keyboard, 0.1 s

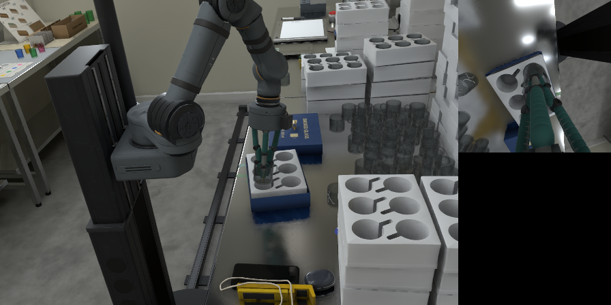R 25 692 1060, -14 98 -16, -90 -19 -40, 18. Base. Camera 796, -5 50 86, 99 11 0

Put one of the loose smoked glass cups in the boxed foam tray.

> d1 f5 w1 z4
